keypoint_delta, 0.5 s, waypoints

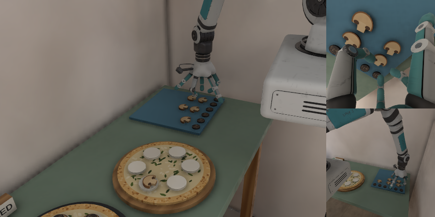R 140 528 1106, 0 100 -1, 66 0 75, 48, tips 0 -32 132, 111 -36 131, 19 26 133, -19 26 133, -113 -36 129. Base. Camera 574, -2 47 88, 100 5 0

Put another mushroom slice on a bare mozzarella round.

R500536499497499496503499503t500501500i502499498m499499500r500500500l500500500
